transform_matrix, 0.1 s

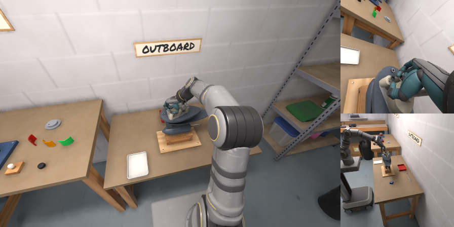R 536 26 305, 0 0 -100, 70 72 0, 10, tips 16 22 92, 15 54 92, 5 37 62. Base. Head -12 44. Camera 18 142 805, 70 -15 -69, -21 -98 0
matrix: -0.718 0.696 -0.001 0.536 0.696 0.718 -0.004 0.026 -0.002 -0.004 -1.000 0.305; gripper: 0.010; thumb: 0.016 0.022 0.092; index: 0.015 0.054 0.092; middle: 0.005 0.037 0.062
base: 0.000 0.000 0.000
head: -0.208 0.768

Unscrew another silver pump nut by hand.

matrix: -0.718 0.696 -0.002 0.527 0.696 0.718 -0.003 0.006 -0.001 -0.004 -1.000 0.304; gripper: 0.007; thumb: 0.014 0.025 0.091
head: -0.207 0.767
